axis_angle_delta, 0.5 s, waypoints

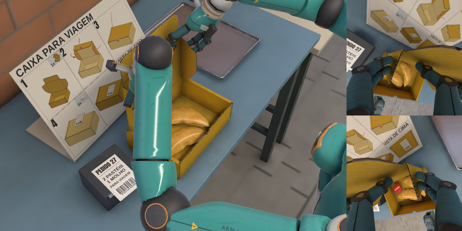R 617 -103 231, 43 20 -88, -37 -85 -37, 48, tips 0 -33 146, 12 31 147, -12 34 147. L 618 86 232, 43 -20 -88, 35 -86 36, 47, tips 0 32 145, 12 -30 146, -12 -34 147. Base. Camera 130 600 1013, 37 -50 -78, -80 -59 0

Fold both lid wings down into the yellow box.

right position: -0.1 0.2 0.0; rotation: 0.51 -0.04 0.86 0.2; gripper: 4.3; thumb: 0.0 0.1 0.0; index: 0.0 0.0 0.0; middle: 0.0 -0.8 -0.1
left position: 0.0 -0.3 0.0; rotation: -0.63 0.13 -0.77 0.4; gripper: 3.7; thumb: 0.0 -0.6 -0.1; index: 0.0 0.5 -0.1; middle: 0.0 0.5 -0.1
base: 0.0 0.0 0.0
